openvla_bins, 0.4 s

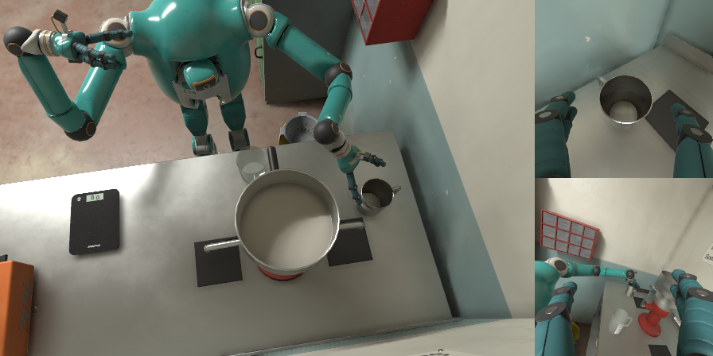R -367 -324 908, 100 3 5, 1 71 -70, 126, tips 0 -75 146, 12 74 147, -12 74 147. L 321 11 1160, 66 61 45, -53 79 -31, 126, tips 0 75 145, 12 -74 147, -12 -74 147. Camera 1252, -1 -36 -93

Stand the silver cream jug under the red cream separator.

128 128 128 128 128 128 255 128 128 128 128 128 128 128 128 128 146 153 155 128 128 130 255 128 128 128 128 128 128 128 128 128
